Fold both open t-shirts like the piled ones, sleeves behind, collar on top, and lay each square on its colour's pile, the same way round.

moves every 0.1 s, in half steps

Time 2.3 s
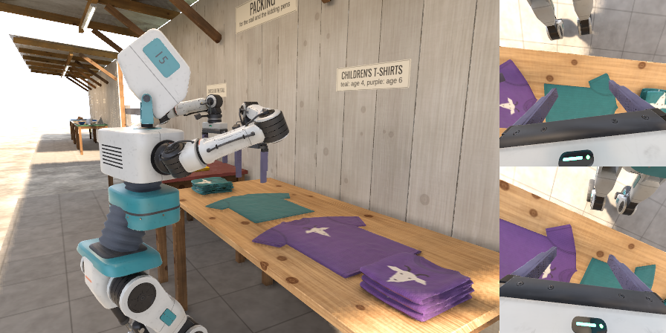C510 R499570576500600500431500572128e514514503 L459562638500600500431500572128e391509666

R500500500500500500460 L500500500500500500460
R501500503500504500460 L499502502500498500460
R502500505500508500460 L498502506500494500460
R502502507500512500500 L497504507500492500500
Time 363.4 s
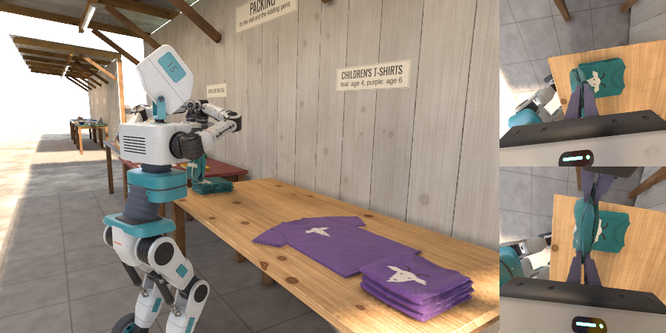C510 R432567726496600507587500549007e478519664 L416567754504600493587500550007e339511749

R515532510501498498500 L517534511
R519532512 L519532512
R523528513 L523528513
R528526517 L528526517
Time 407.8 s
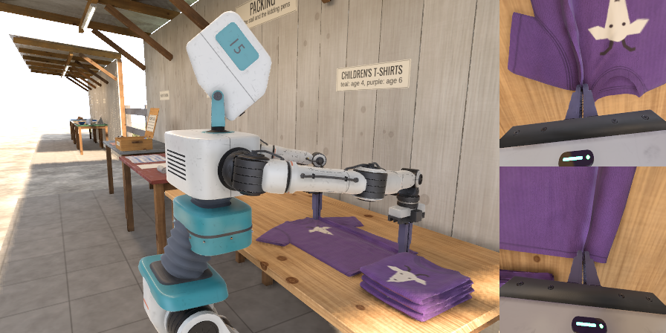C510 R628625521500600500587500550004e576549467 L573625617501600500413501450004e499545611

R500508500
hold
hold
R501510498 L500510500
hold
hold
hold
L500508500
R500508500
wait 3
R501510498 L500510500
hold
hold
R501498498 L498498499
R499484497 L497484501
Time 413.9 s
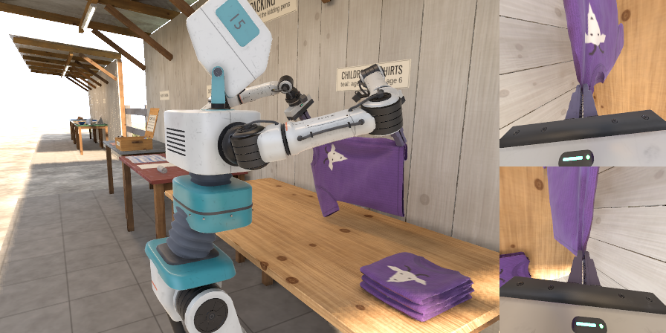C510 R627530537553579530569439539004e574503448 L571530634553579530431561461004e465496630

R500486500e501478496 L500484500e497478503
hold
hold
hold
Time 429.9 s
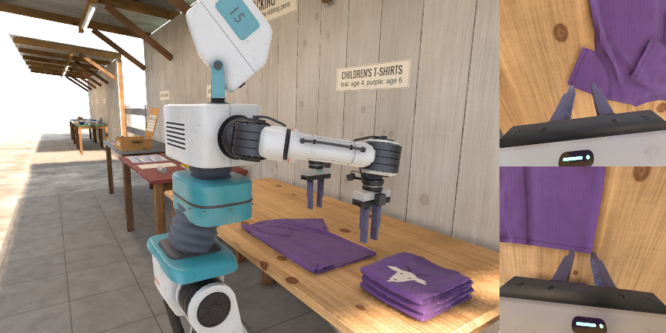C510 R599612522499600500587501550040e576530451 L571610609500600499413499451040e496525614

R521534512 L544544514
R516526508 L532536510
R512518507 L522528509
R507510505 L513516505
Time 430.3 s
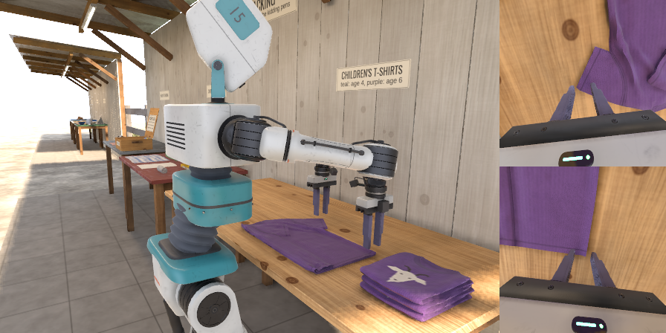C510 R602618524500600500587500550040e576533455 L577618611500600499413500451040e504532603

hold
hold
hold
R499504497 L499504502
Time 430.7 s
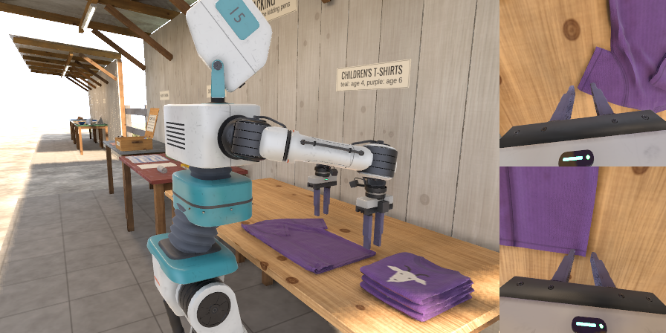C510 R602618524500600500587500550040e576533456 L577618611500600500413500451040e505532602

R499508497 L499508502
R496512499 L499512504
R496514499 L501514503
R496516499 L501516503502500501500
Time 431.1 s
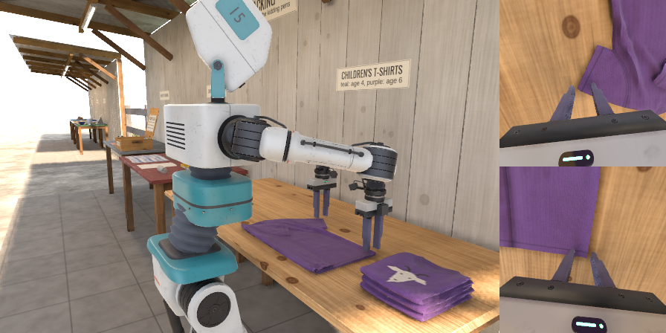C510 R602621523500600500587500550040e576534455 L577621612500600500413500451040e505534601

R497516497 L499516502
R497514497 L499514502
R499510497 L499510502
hold
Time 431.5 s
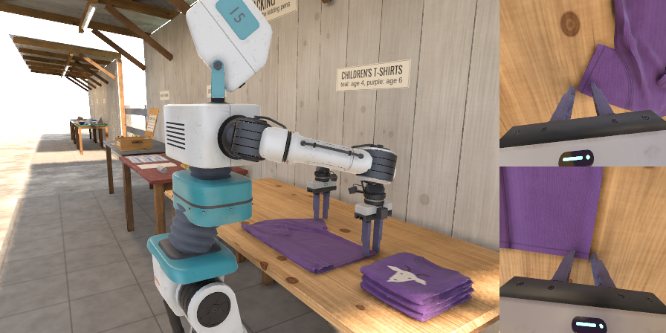C510 R601623523500600500587500550040e575535455 L577623612500600500413500451040e506536599

hold
R500500500 L500500500
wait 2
R500504500 L500504500
R500506500 L500510500
R500508500 L500512500
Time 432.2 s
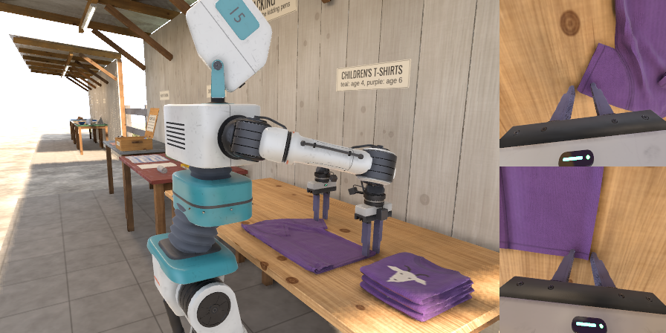C510 R601624523500600500587500550040e575536455 L577624612500600500413500451040e506536598

R500506500 L500510500
L500510500
R500504500
R500506500
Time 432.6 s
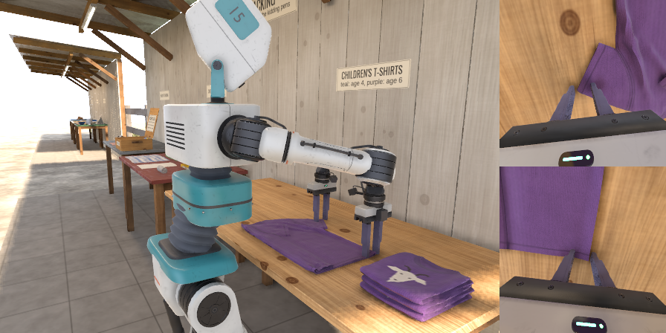C510 R601625523500600500587500550040e575536455 L577625612500600500413500451040e507537596

R500506500
hold
R500508500
L500508500
hold
R500506500
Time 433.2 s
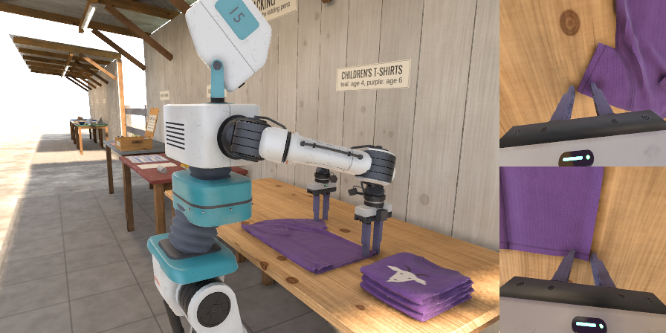C510 R601625523500600500587500550040e575536456 L577625612500600500413500451040e507537597

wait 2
R500506500500500500492 L500510500500498500492
hold
L500508500500500500500
hold
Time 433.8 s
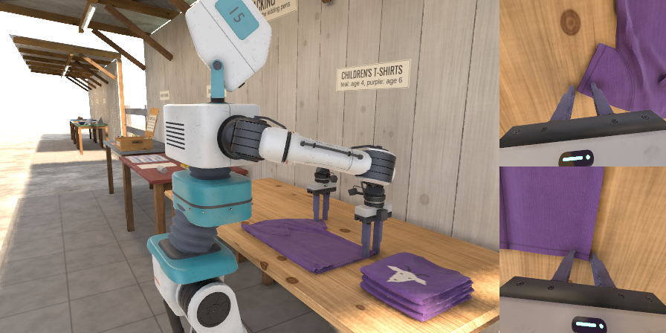C510 R601625523500600500587500550039e575536456 L577625612500600500413500450040e507537596

hold
R500506500501500498492 L502508501500500500492
hold
R502508501500500500492 L502508501500500500492
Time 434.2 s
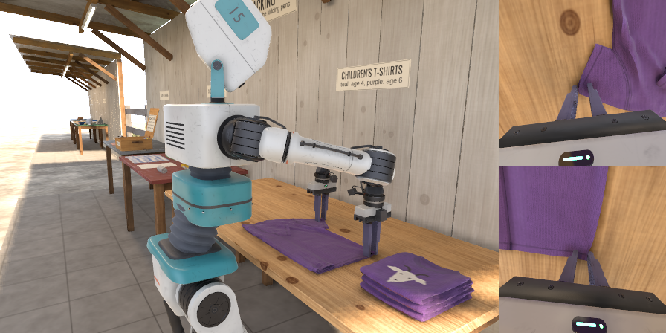C510 R601625523500600500587500550024e575536456 L577625612499600500413499450024e507537595

hold
R502506501500502500493 L502510501501500498493
hold
R503508499501500498496 L502508501500500500496
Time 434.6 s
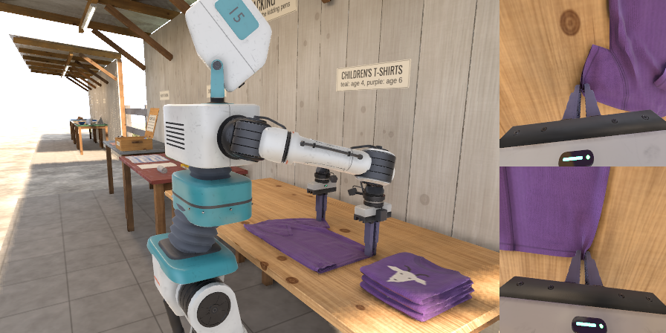C510 R601625523500600500587500549010e575536456 L577625612500600500413500450010e507537596

hold
R501508498500500500497 L500508500500500500497
L500510500
hold
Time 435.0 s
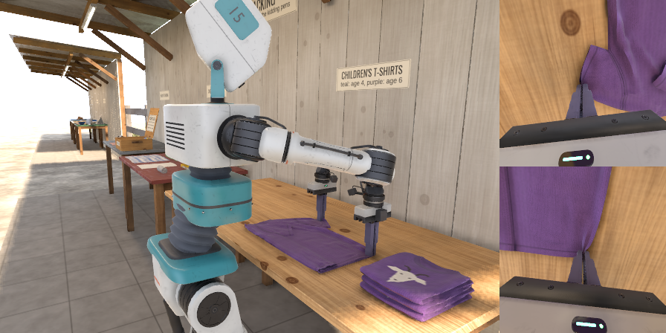C510 R601625523500600500587500549005e575536456 L577625612500600500413500450003e507537596

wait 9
L500508500
R503510499
L500510500
R501508498
hold
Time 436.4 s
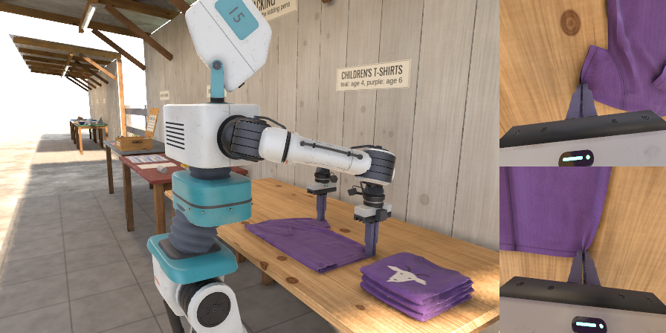C510 R601625523500600500587500549005e575536456 L577625612500600500413500450003e507537596

hold
hold
R501502498 L498496499
R501496498 L494482498
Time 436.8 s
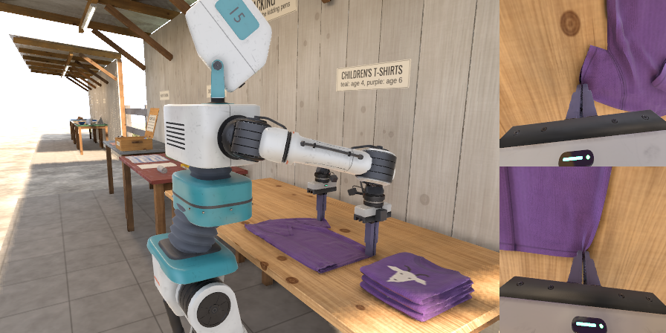C510 R601625523500600500587500549005e575536455 L577624612500600500413500450003e506537597

R499490497501500498500 L493470497501500498500
R498486499 L491462496501500496500
R498486499503500497500 L486460492
R496486499503500497500 L483456489501500498500
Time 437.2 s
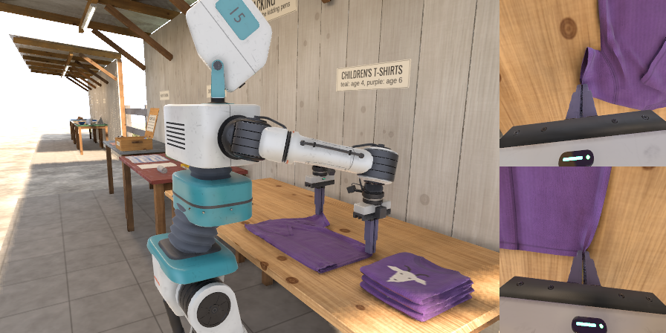C510 R600622522502600501587497549005e575535453 L574615611502600502413502450003e501530608

R495486496503500497500 L479452488501500496500
R491484495503500497500 L473450486502502494500
R491484495502500494500 L468452482502500494500
R491486495503500493500 L465456480501500496500
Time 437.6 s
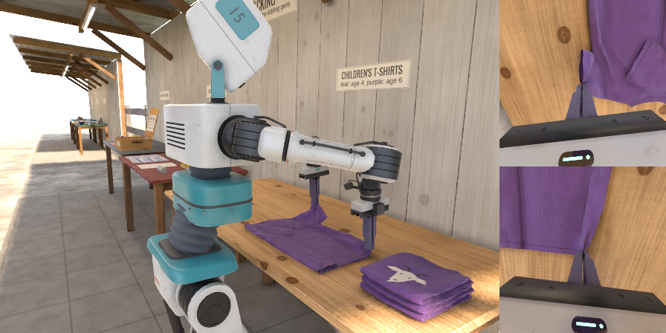C510 R599618521506600503587493549005e575533449 L568604607507600504414508450003e493522618

R488488493505500493500 L460460476502500494500
R486486492505500493500 L454462474504500495500
R485486490503500493500 L447462471505500493500
R483488489504500491500 L444466468505500493500
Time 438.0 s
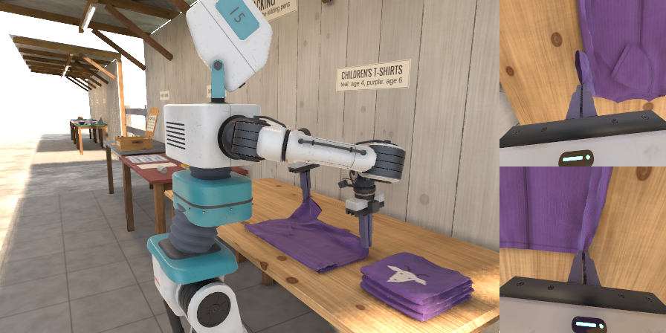C510 R596615519512599507586486549005e575531443 L557596601513599507414515451003e483515626

R483490489505500491500 L443474465503500493500
R483492489505500491500 L443480465503502493500
R482496491506500489500 L444488468505502493500
R484500492506500489500 L444500468505500493500e474488512
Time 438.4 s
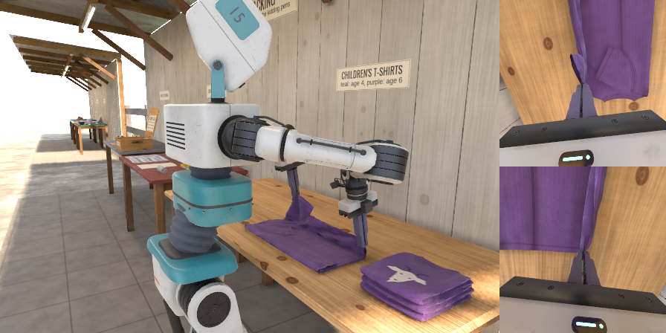C510 R591614517520597511585477548004e574531437 L545592594519598511415522452003e474511631

R486504491506500489500 L444510468505500493500
R486506492506500489500 L444518468505500491500
R486508492507500488500 L444528468505500491500
R488508493507500488500 L447534469505500493500
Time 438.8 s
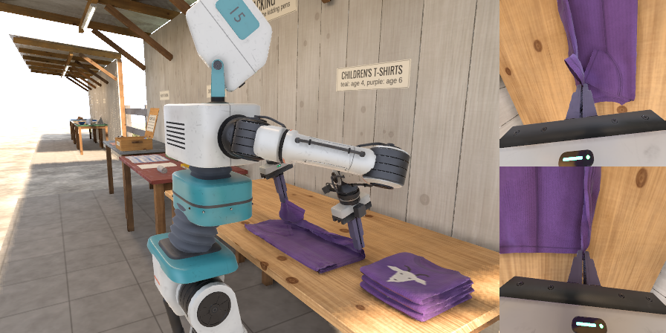C510 R588615515528594516582467547004e572532432 L532597586526596515417530453003e470512633

R489508494507500488500 L452536473503500493500
R489508494506500489500 L456538475504500491500
R491508495506500489500 L461540479505500491500
R493510495506500489500 L467542481505500491500e515528495
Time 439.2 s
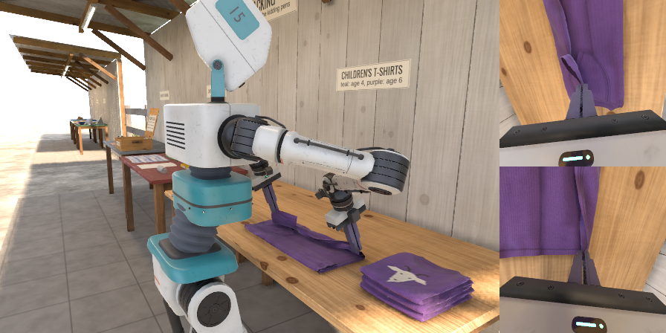C510 R586617514536591521579458545004e570534428 L523605581532593518419537454003e470518633

R494510498505500491500e497504492 L473542486505500493500
R494508498505500493500e497502497 L479540488504500495500
R496506499503500493500 L483536489502500494500
R496508499502500494500 L486532492502500494500
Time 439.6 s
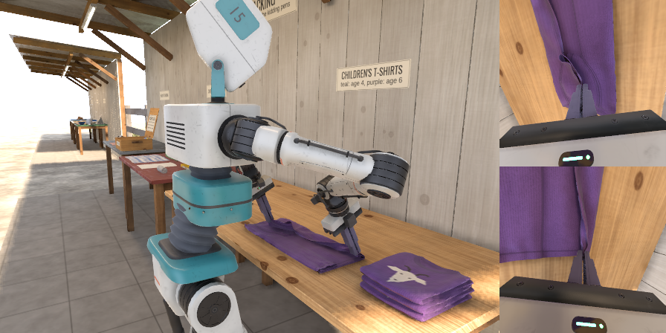C510 R585618514541588524576452544004e569536427 L518614578536591521421542455003e472525632

R496506499501500496500 L489526494
R499504497503500497500 L493520497503500497500
R501504498 L496510499
hold
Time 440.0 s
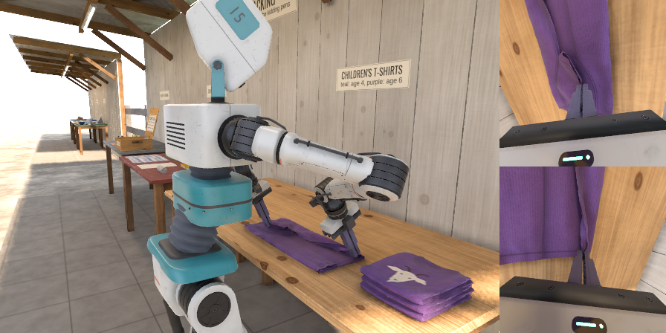C510 R585619513543587525575450543004e569537426 L517617578538590522422544456003e474529631

L500502500
hold
L500500500
hold
R498500499
R496500499501500498500 L498502499
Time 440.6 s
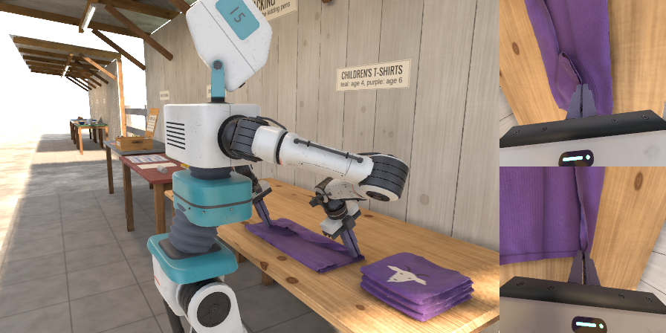C510 R585619513543587525575450543004e569537426 L517617578538590522422544456003e474529630

R493500497501500496500 L496504499501500498500
R491502496502500494500 L494506498
R489502494502500494500 L495506496501500496500
R489502494502500494500 L495506496
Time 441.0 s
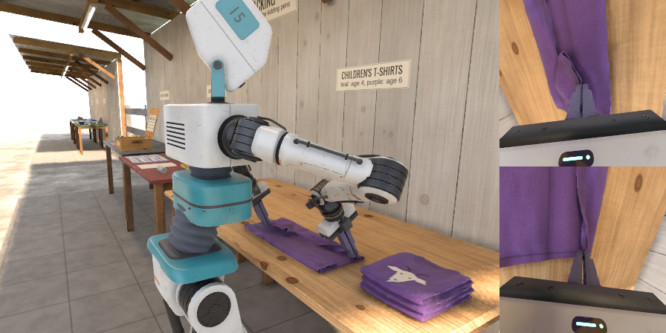C510 R583620512546585526574447542004e568538425 L516618577539589523423545456003e474531630

R489502496502500494500 L495506496501500498500
R491502496501500496500 L495506496501500498500
R493502495501500498500 L496504499
R497500497501500498500
